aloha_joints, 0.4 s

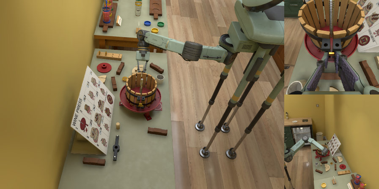R joints -41 116 105 97 93 106 -139, 751 112 152, 0 67 -74, 100 0 0, 17. Torso joints 617. Base. Camera 787 1200 1180, -3 -67 -74, -100 -2 6
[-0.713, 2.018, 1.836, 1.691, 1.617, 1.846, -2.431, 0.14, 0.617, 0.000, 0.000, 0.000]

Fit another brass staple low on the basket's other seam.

[-0.714, 2.018, 1.836, 1.691, 1.617, 1.845, -2.430, 0.26, 0.617, 0.000, 0.000, 0.000]
